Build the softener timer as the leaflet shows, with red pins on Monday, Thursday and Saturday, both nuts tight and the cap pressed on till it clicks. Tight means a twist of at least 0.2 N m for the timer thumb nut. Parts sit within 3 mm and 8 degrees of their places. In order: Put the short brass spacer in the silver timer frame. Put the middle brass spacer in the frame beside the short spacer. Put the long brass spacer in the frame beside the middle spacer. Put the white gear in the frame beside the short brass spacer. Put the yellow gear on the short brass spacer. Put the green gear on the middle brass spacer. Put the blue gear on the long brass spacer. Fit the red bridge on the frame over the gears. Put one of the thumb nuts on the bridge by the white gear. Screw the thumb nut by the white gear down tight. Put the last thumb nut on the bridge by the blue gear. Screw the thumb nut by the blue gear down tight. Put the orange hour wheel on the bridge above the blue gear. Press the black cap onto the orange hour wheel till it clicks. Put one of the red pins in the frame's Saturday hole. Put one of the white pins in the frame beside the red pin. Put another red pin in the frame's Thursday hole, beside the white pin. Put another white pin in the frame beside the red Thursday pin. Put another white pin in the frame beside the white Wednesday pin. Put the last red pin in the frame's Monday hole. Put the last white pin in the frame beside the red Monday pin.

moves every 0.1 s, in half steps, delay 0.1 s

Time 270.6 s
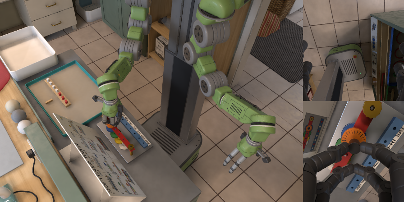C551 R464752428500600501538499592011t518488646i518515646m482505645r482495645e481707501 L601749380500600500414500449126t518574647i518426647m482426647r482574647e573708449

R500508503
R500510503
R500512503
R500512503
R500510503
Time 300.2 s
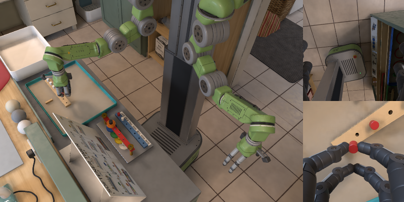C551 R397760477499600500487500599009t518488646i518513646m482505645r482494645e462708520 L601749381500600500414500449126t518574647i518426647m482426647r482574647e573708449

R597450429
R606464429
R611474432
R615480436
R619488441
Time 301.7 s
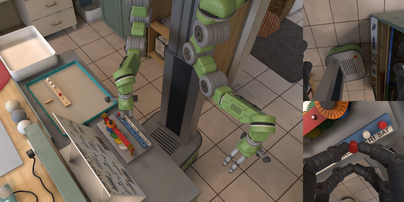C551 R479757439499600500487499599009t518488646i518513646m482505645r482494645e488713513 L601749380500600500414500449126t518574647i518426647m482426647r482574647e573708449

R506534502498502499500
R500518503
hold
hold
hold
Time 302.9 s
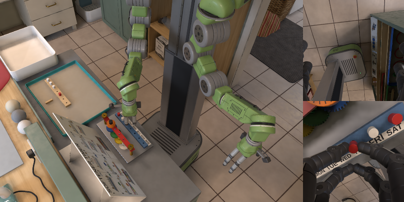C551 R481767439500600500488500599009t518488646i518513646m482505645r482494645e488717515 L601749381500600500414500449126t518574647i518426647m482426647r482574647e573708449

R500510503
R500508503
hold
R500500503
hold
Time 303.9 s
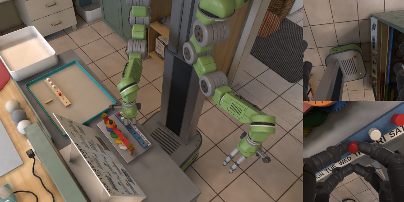C551 R481769439500600500488500599011t518487647i518513646m482506646r482493646e488718515 L601749381500600500414500449126t518574647i518426647m482426647r482574647e573708449

R499480502t500498500i500502500
R495462503t500497500i500502500m500503500r500497500
R477442510t500495500i500505500m500509500r500491500
R451430517t500497500i500504500m500510501r500491501
R415434529i500502500r500492501
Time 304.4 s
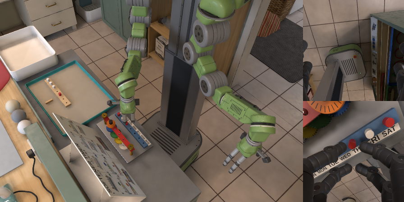C551 R478760440500600500488500599019t518482647i518517646m482512646r482488646e488715515 L601749380500600500414500449126t518574647i518426647m482426647r482574647e573708449

R389446539
R376462549
R372472554m500501500
R373480560
R373484562
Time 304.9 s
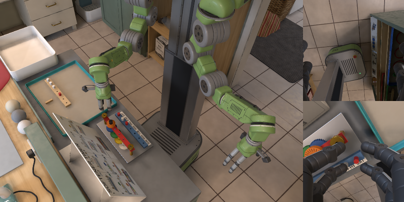C551 R449749450501600499488501599021t518482647i518519646m482518647r482482647e482707518 L601749381500600500414500449126t518574647i518426647m482426647r482574647e573708449

R374490568
R374494571
R379500575
R379504577
R381510581
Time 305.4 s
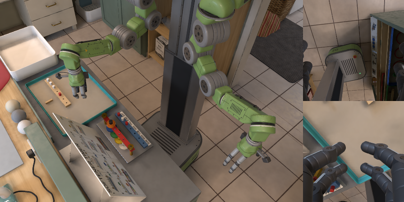C551 R418747467501600500488500599021t518482647i518519646m482518647r482482647e472703520 L601749381500600500414500449126t518574647i518426647m482426647r482574647e573708449

R384512584
R388518585
R392526587
R403538586
R415548581
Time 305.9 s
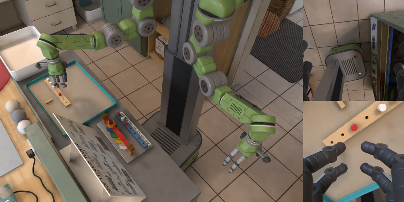C551 R389752488501600500488500599021t518482647i518519646m482518647r482482647e458702522 L601749381500600500414500449126t518574647i518426647m482426647r482574647e573708449

R440556559
R463560540
R484552520
R495538506
R502520501
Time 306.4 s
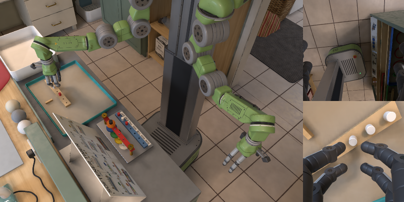C551 R378766499501600500488500599021t518482647i518519646m482518647r482482647e450706525 L600748381500600500414500449126t518574647i518426647m482426647r482574647e573708449

hold
Re497508500
hold
hold
R499506502
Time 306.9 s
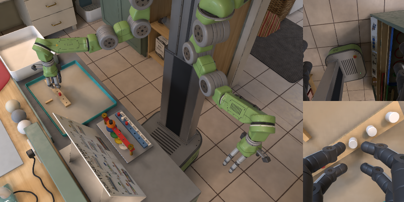C551 R378767499500600500488500599021t518482647i518519646m482518647r482482647e451708525 L601749381500600500414500449126t518574647i518426647m482426647r482574647e573708449

R499514502
R502518501
R502516501
hold
hold
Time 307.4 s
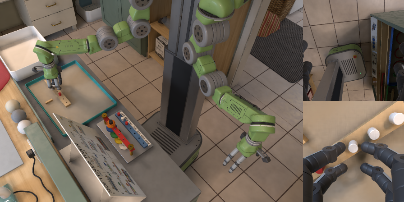C551 R378771499500600500488500599021t518482647i518519646m482518647r482482647e451710525 L601749381500600500414500449126t518574647i518426647m482426647r482574647e573708449

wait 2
Rt500505500i500495500m500495500r500505500
R503500502
Rt500505500m500495500r500506500
Rt500505500i500495500m500495500r500506500
Rt500501500i500495500m500495500r500506500
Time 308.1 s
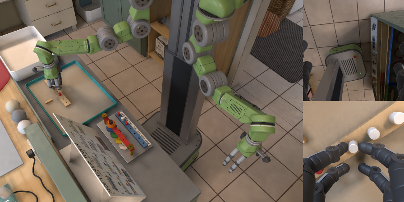C551 R378771499500600500488500599013t518486647i518515647m482514647r482486647e451710525 L601749381500600500414500449126t518574647i518426647m482426647r482574647e573708449

Ri500500499m500495500r500506500
Rm500494500r500506500
Ri500501500m500495500
Rt500504499i500495499m500497498r500504498
Rt500508497i500488496m500491495r500509495
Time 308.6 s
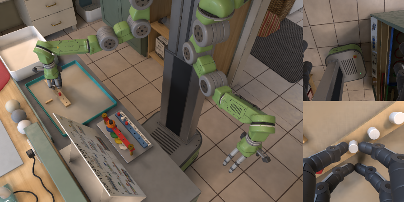C551 R378771499500600500488500599013t518486647i518515646m482508647r482494647e451710525 L601749381500600500414500449126t518574647i518426647m482426647r482574647e573708449

Rt500512495i500482493m500486492r500515491
Rt500512494i500482492m500485492r500515491
Rt500512495i500483493
Rm500485493r500515493
hold
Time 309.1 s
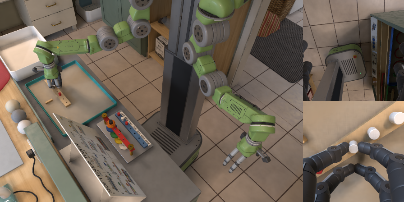C551 R378771499500600500488500599008t518488646i518513646m482506645r482496645e451710525 L601749381500600500414500449126t518574647i518426647m482426647r482574647e573708449

hold
R502480501
R504460498
R516442487
R534434471
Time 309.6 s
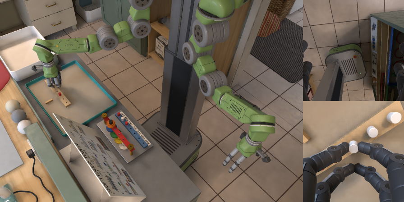C551 R378768499500600500488500599008t518488646i518513646m482506646r482496646e451709525 L600749381500600500414500449126t518574647i518426647m482426647r482574647e573708449

R558432447
R580442426
R595454417
R602466418
R606474419
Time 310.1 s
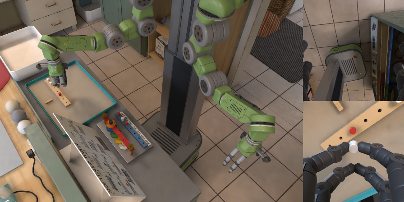C551 R394753485499600500488500599008t518488646i518513646m482506646r482496646e460705522 L601749381500600500414500449126t518574647i518426647m482426647r482574647e573708449

R608480420
R610484424
R613488426
R616492429
R616494432
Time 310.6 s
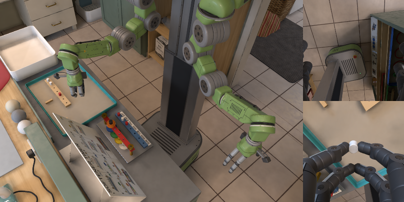C551 R421748464499600500488500599008t518488646i518513646m482506646r482496646e472705519 L601749381500600500414500449126t518574647i518426647m482426647r482574647e573708449

R618498433
R620500437
R620504440
R623508442
R623514445e529508477
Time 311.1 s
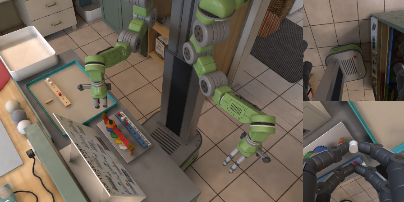C551 R451747447499600501488499599008t518488646i518513646m482506646r482496646e480707515 L601749380500600500414500449126t518574647i518426647m482426647r482574647e573708449

R621522451
R613534458
R602544466497498498500
R574552478
R546556488
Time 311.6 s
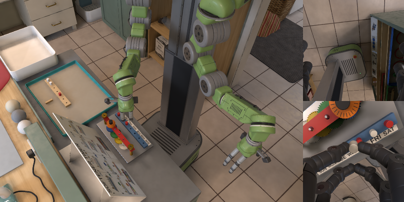C551 R480754434499600501487499599008t518488646i518513646m482506646r482496646e488711509 L601749380500600500414500449126t518574647i518426647m482426647r482574647e573708449

R521548496
R509536502
R502518501
R500506503
hold
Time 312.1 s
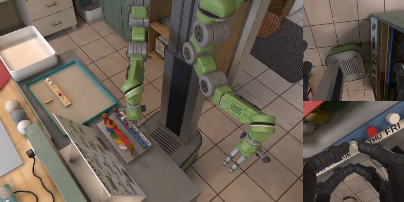C551 R487765432500600500487500599008t518488646i518513646m482506646r482496646e489717508 L601749381500600500414500449126t518574647i518426647m482426647r482574647e573708449

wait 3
R499500502
R499502502
R500506503
R500508503
R500510503
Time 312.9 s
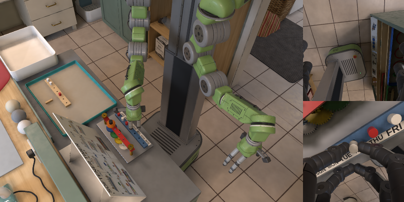C551 R487766432500600500487500599008t518488646i518513646m482506646r482496646e489717509 L601749380500600500414500449126t518574647i518426647m482426647r482574647e573708449

R500510503
R499512504
R499512504
R500508503
hold
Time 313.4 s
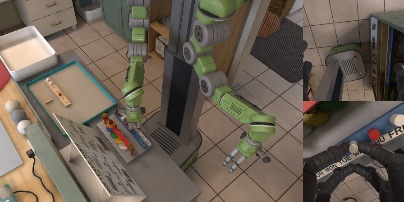C551 R487769432500600500487500599008t518488646i518513646m482506646r482496646e489718509 L601749380500600500414500449126t518574647i518426647m482426647r482574647e573708449

hold
Rt500511495m500486493r500514493
Rt500505498i500492497m500493497r500507497
R498498503t500499500i500500501m500500501r500500501
Ri500501500m500501500r500499500
R500496503t500499500i500502500m500502500r500498500
R500480503t500498500i500502499m500502499r500498499
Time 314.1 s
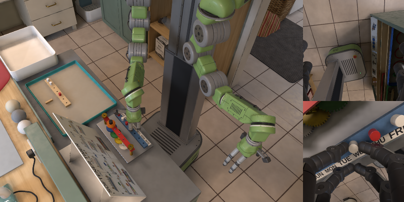C551 R486769432500600500487500599011t518487647i518514647m482508647r482494647e489718509 L601749380500600500414500449126t518574647i518426647m482426647r482574647e573708449

R496460505t500497499i500503499m500503499r500497499
R478436511t500494500i500506500m500508500r500489500
R454420522t500496500i500504500m500508500
R423422538i500501501m500507501r500491501
R398436551i500499500
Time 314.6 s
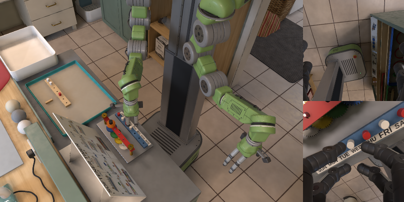C551 R482757434500600499487501599022t518481646i518519646m482514646r482486646e488713510 L601749380500600500414500449126t518574647i518426647m482426647r482574647e573708449

R381454559
R376466562
R373478565
R375486566
R374492568e469490513
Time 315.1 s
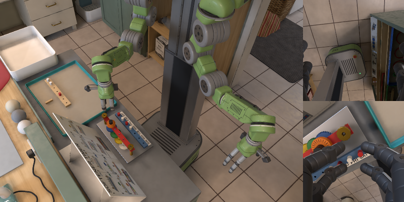C551 R453746448501600499487501599021t518481647i518518646m482518646r482482647e481706517 L601749381500600500414500449126t518574647i518426647m482426647r482574647e573708449

R374496571e467492509
R374500574e464492507
R376504575e459492506
R376510578e455496505
R378512579
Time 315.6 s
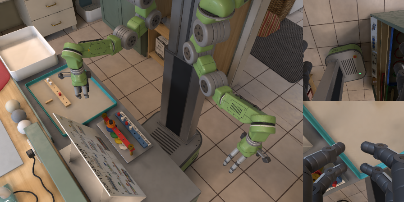C551 R421745466501600499487501599021t518481647i518518646m482518646r482482647e472703520 L601749381500600500414500449126t518574647i518426647m482426647r482574647e573708449

R381516581
R384520584
R387526586
R393532589
R403538589
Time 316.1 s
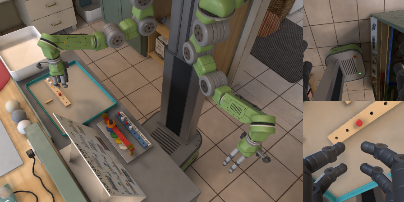C551 R391750486501600499487501599021t518481647i518518646m482518646r482482647e458703521 L601749381500600500414500449126t518574647i518426647m482426647r482574647e573708449

R417546587
R440554572
R466556552
R485548529
R497534510
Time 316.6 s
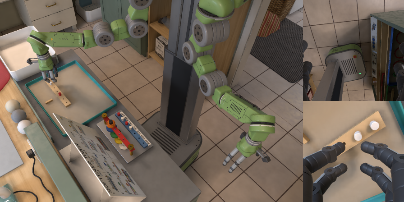C551 R373763505501600499487501599021t518481647i518518646m482518646r482482647e446705526 L600748381500600500414500449126t518574647i518426647m482426647r482574647e573708449

R500518503
R502508501
hold
hold
R502506501
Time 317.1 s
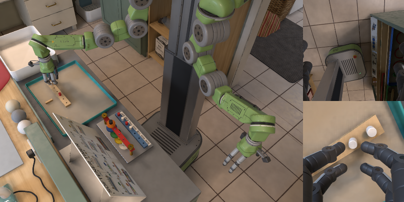C551 R372767506500600500487500599021t518481647i518518646m482518646r482482647e446707527 L601749381500600500414500449126t518574647i518426647m482426647r482574647e573708449

R503514500
R503518500
R502516501
R502510501
hold
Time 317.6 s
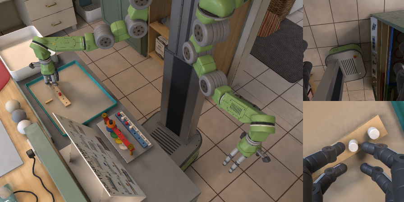C551 R372771506500600500487500599021t518481647i518518646m482518646r482482647e447709527 L601749381500600500414500449126t518574647i518426647m482426647r482574647e573708449

hold
hold
Rt500503500i500497500m500497500r500503500
Rt500505500i500495500m500495500r500505500
R500498503t500505500r500505500
Rt500505500i500495500m500495500r500505500
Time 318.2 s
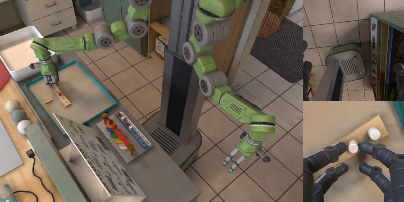C551 R372771506500600500487500599015t518484647i518515647m482515647r482485647e447709527 L601749381500600500414500449126t518574647i518426647m482426647r482574647e573708449

Rt500505500i500495500m500495500r500505500
Rt500501500i500499500m500495500r500505500
Rt500499500m500495500r500505500
Ri500500499m500495500r500506500
Rt500502499i500498499m500497500r500503500
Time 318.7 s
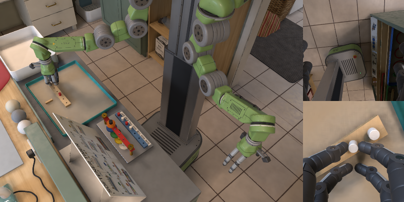C551 R372771506500600500487500599012t518486647i518514647m482508647r482492647e447709527 L601749381500600500414500449126t518574647i518426647m482426647r482574647e573708449

Rt500507498i500492497m500495497r500506497
Rt500511496i500485495m500489494r500511494
Rt500513494i500481492m500485491r500515491
Rt500512495m500486493
Rm500486493r500514493
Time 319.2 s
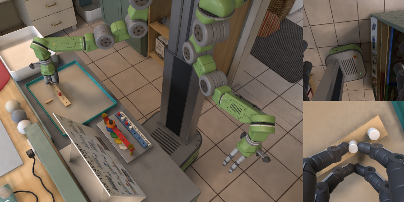C551 R372771506500600500487500599008t518488646i518512647m482506645r482495645e447709527 L601749381500600500414500449126t518574647i518426647m482426647r482574647e573708449

hold
hold
R502480501
R504460498
R515442478
R531436458
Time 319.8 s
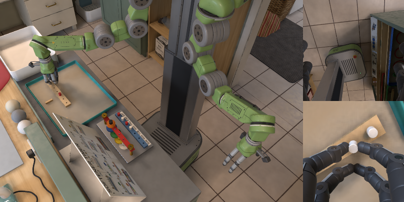C551 R372768506500600499487501599008t518488647i518512647m482506645r482495645e447708527 L600749381500600500414500449126t518574647i518426647m482426647r482574647e573708449

R555436434
R578442419501500498500
R593452413
R600458414
R607466417
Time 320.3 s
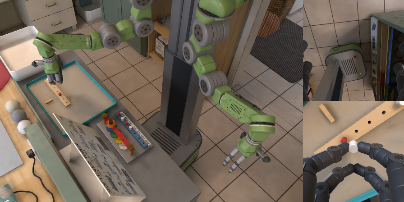C551 R387753489499600500487500599008t518488647i518512647m482506645r482495645e456704522 L601749381500600500414500449126t518574647i518426647m482426647r482574647e573708449

R611472419
R612476424
R614480425
R616484426
R617488427
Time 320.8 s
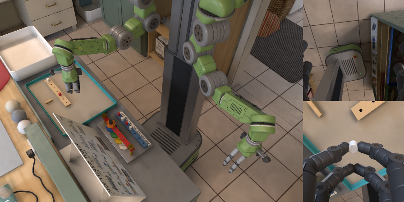C551 R415745468499600500487500599008t518488647i518512647m482506645r482495645e470704519 L601749381500600500414500449126t518574647i518426647m482426647r482574647e573708449

R617490430
R621494433
R622498434
R622502434
R622506434
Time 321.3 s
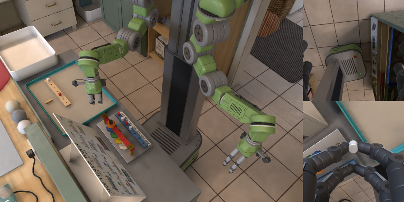C551 R445743450499600500487499599008t518488647i518512647m482506645r482495645e479704515 L601749381500600500414500449126t518574647i518426647m482426647r482574647e573708449

R622512437e529504467
R623520439e531500468
R620530443e532506464
R611544448
R595556455
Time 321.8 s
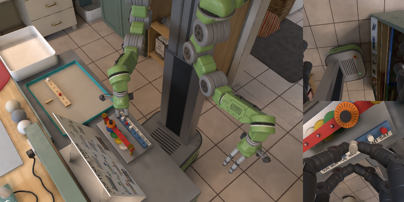C551 R476748433499600501487499599008t518488647i518512647m482506645r482495645e486705507 L601749380500600500414500449126t518574647i518426647m482426647r482574647e573708449

R568564470
R541566484
R518554497
R506536502
R500518503
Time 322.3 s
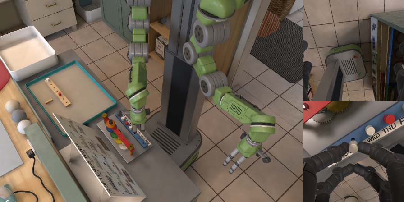C551 R492763426500600501487499599008t518488647i518512647m482506645r482495645e491713502 L601749380500600500414500449126t518574647i518426647m482426647r482574647e572708449

hold
hold
hold
R500500503
R500502503
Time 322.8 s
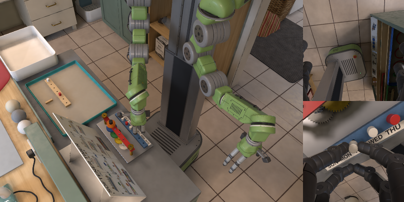C551 R492765426500600500487500599008t518488647i518512647m482506645r482495645e491714502 L601749380500600500414500449126t518574647i518426647m482426647r482574647e573708449

R500504503
R500506503
R500510503
R500510503
R500510503
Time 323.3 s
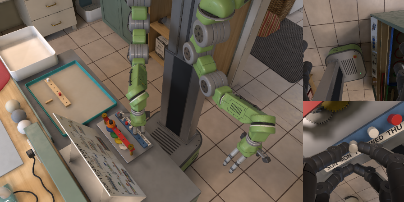C551 R492767426500600500487500599008t518488647i518512647m482506645r482495645e491715502 L601749381500600500414500449126t518574647i518426647m482426647r482574647e573708449

R500510503
R500510503
hold
hold
Rt500509496i500484493m500488494r500512494
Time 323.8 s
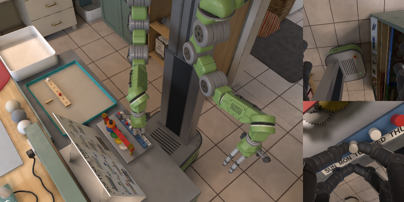C551 R492769426500600500487500599008t518488646i518512647m482506645r482495645e491716502 L601749381500600500414500449126t518574647i518426647m482426647r482574647e573708449

R499500502t500504499i500493498m500495498r500505498
Rt500499500i500501500m500501500r500499500
R500496503t500499500i500501500m500501500r500499500
R499482504t500498500i500502500m500502500r500498500
R495462506t500498500i500502500m500502500r500498500
R479440514t500496500i500504500m500505500r500495500
R458430527t500495500i500505500m500509501r500491501
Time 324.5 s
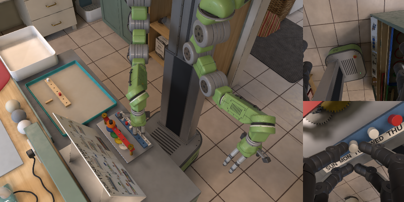C551 R491765426500600500487500599014t518486647i518515647m482508646r482492646e491715502 L601749380500600500414500449126t518574647i518426647m482426647r482574647e573708449

R427434547t500497500i500502500m500509501r500491501
R402446562
R388460569
R381472571r500498500
R380480573m500501500
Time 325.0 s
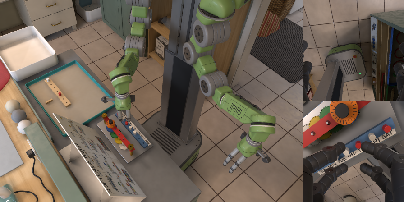C551 R472751437501600499487501599021t518481647i518518647m482518647r482483647e485709511 L601749381500600500414500449126t518574647i518426647m482426647r482574647e573708449

R380486573
R380490573
R380496573
R379500575
R378504576
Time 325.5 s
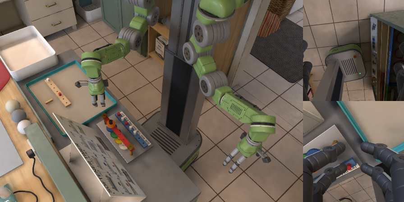C551 R442747455501600499487501599021t518481647i518518647m482518647r482481647e479705520 L601749381500600500414500449126t518574647i518426647m482426647r482574647e573708449

R377506573
R379512575
R380518573
R383526573
R389538568
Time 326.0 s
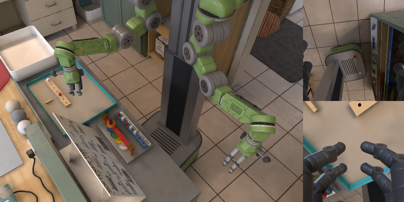C551 R411750473501600500487500599021t518481647i518518647m482518647r482481647e469704521 L601749381500600500414500449126t518574647i518426647m482426647r482574647e573708449

R403548561
R428558545
R456560529
R480550515
R495536506
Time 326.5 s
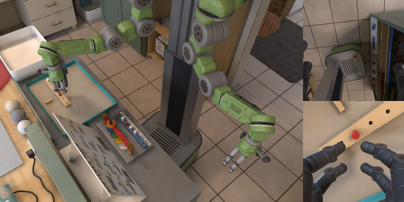C551 R390762486502600500487500599021t518481647i518518647m482519647r482481647e457707521 L600749381500600500414500449126t518574647i518426647m482426647r482574647e573708449

R502520501
R502508501
hold
hold
R500508503
R502516501
